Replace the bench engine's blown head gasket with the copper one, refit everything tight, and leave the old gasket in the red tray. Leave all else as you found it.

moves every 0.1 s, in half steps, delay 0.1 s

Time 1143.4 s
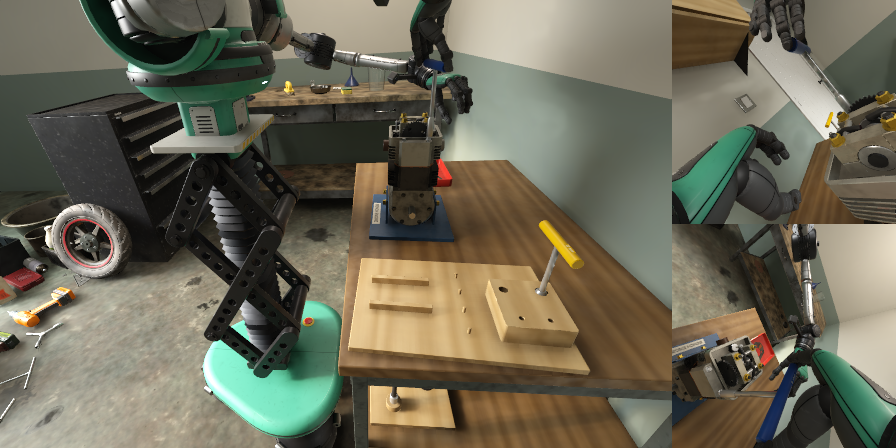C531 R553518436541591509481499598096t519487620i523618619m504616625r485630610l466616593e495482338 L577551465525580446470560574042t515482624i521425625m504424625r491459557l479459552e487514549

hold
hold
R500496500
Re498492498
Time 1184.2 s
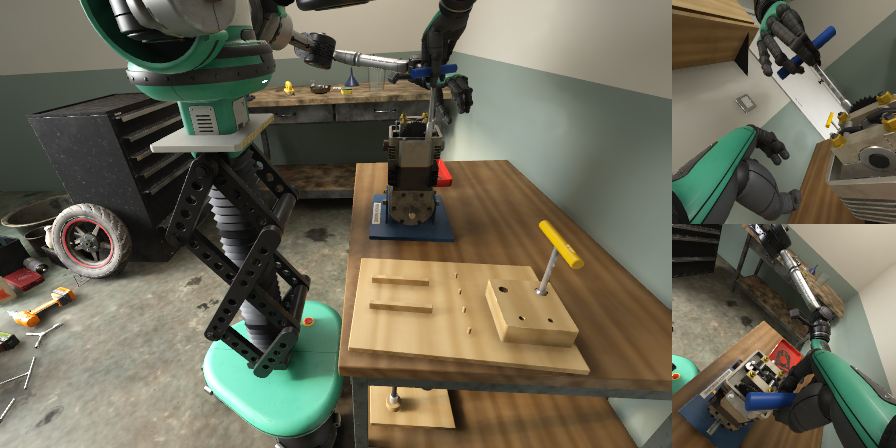C531 R551526439497600500499500600000t512533625i520541615m508551618r487552615l466616593e502484350 L577551465525580446470560574042t515482624i521425625m504424625r491459557l479459552e487513549

R502498502500544498500
R504498502500534498500
R502498500500522500500
hold
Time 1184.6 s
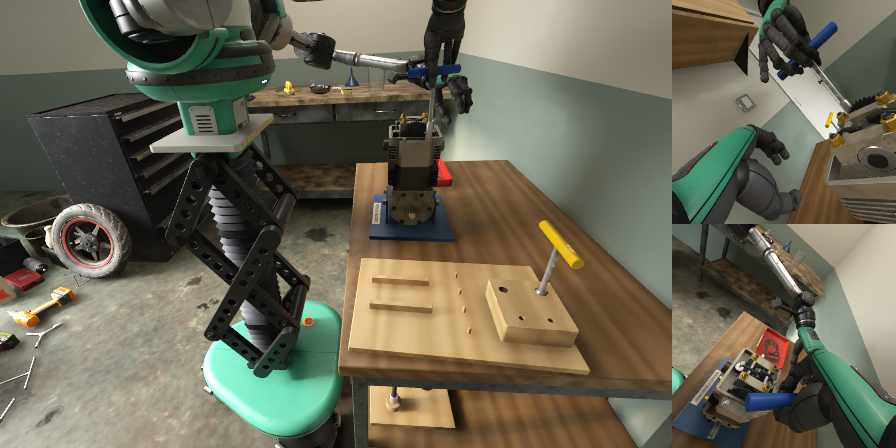C531 R551526439497600501522500597000t511532625i520541615m508551618r487552615l466616593e500482347 L577551465525580446470560574042t515482624i521425625m504424625r491459557l479459552e487514549

hold
R502498500500506498500
hold
Rt505492500i498518508m503512502r499512502
Rt512466499i498517507m503511501r500513503
Rt515459499i497518507m504514504r499518506
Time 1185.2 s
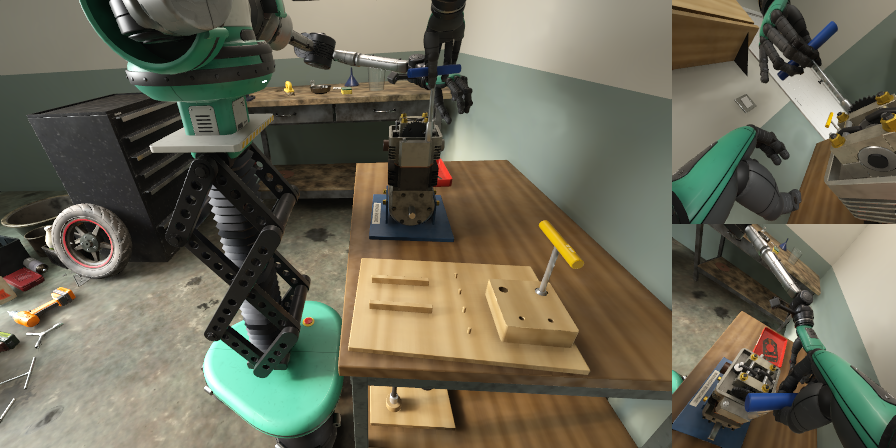C531 R551526439497600501523500597001t511532624i520543617m508553619r487555616l466616593e500482347 L577551465525580446470560574042t515482624i521425625m504424625r491459557l479459552e487514549

Rt514464497i497519505m506518505r499519504
Rt499476496i499519505m502519505r499519503
Rt491484495i501520504m497521503r500520501
Rt489491497i503520502m494521501r501520499
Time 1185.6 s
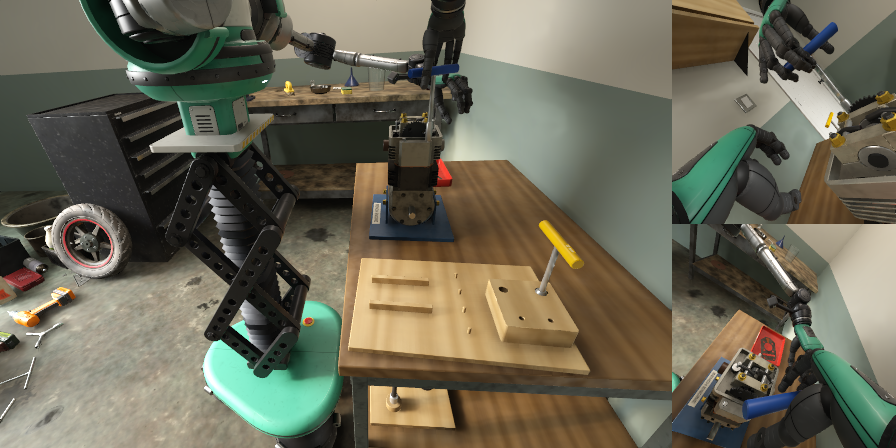C531 R552526439497600501525500597076t525484622i517568625m514582626r485582622l466616593e500482346 L577551465525580446470560574042t515482624i521425625m504424625r491459557l479459552e487514549

Ri503520500m494521499r501520497
Ri502520498m495521497r500520496
Rt499498499i502520497m496521495r499520494
Ri501517496m498520493r499516494
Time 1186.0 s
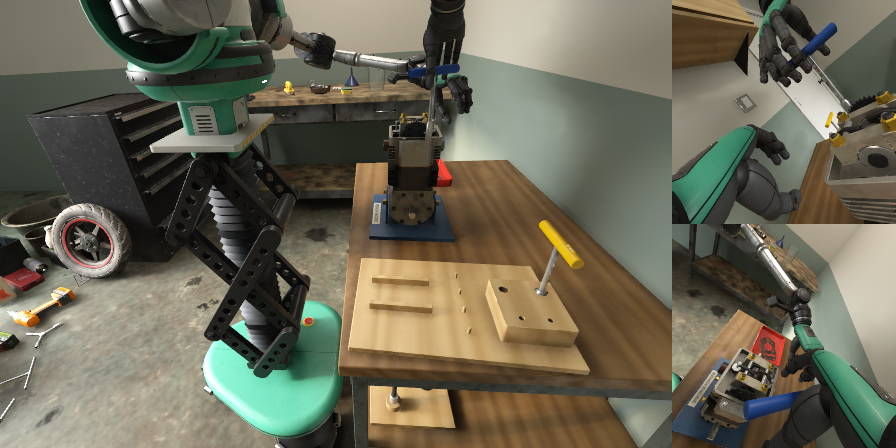C531 R552526439497600501526500597096t516478619i520595625m506610625r486609619l466616593e500482346 L577551465525580446470560574042t515482624i521425625m504424625r491459557l479459552e487514549

Ri501513496m499516494r500512495
Ri501509497m499511496r500508497
Rm499507498r500506498
Ri500504499m500506498r499505498
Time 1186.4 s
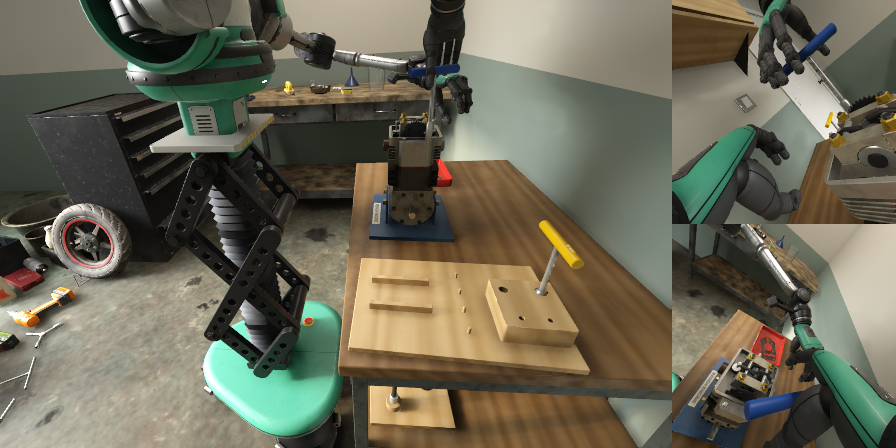C531 R552526439497600501526500597096t516478619i522611621m504629619r485624613l466616593e500482346 L577551465525580446470560574042t515482624i521425625m504424625r491459557l479459552e487514549

R500488500500502498500i500504499r500504498
R498470500498508496500i500504498r500502499e496474498 Le500500502
R496462500491522491500i500502499
R494472502483540483500
